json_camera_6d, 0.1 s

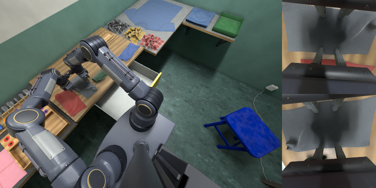R -456 -110 813, -6 47 88, -79 -56 24, 31. L -519 -36 779, 5 34 94, 79 56 -25, 34. Base. Head -55 66. Camera 1534, 0 -41 -91
{"right": {"position": [-0.456, -0.110, 0.813], "rotation": [-0.608, 0.685, -0.402, -0.792, -0.561, 0.243], "gripper": 0.031}, "left": {"position": [-0.519, -0.036, 0.779], "rotation": [0.611, -0.754, 0.240, 0.790, 0.561, -0.246], "gripper": 0.034}, "base": [0.000, 0.000, 0.000], "head": [-0.959, 1.151]}

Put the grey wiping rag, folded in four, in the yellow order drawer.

{"right": {"position": [-0.456, -0.110, 0.814], "rotation": [-0.608, 0.685, -0.402, -0.792, -0.560, 0.244], "gripper": 0.031}, "left": {"position": [-0.519, -0.036, 0.780], "rotation": [0.611, -0.754, 0.240, 0.790, 0.561, -0.247], "gripper": 0.031}, "base": [0.000, 0.000, 0.000], "head": [-0.957, 1.152]}
